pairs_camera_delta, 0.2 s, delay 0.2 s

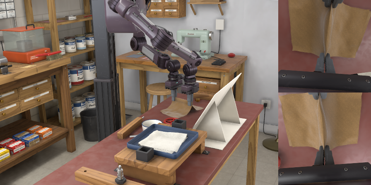R 301 65 2070, 5 95 31, 73 -25 64, 3. L 216 38 2159, 5 95 30, -72 25 -64, 3. Base. Camera 1476, -4 -95 -30

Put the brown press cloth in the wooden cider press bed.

R: position x=-3 y=-72 z=-34 rotation rx=+3.6 ry=+10.1 rz=-2.6 grip=-3 | L: position x=+15 y=-74 z=-27 rotation rx=+4.2 ry=+10.2 rz=-2.6 grip=+2 | base forward=+0 left=+0 turn_left=+0.0
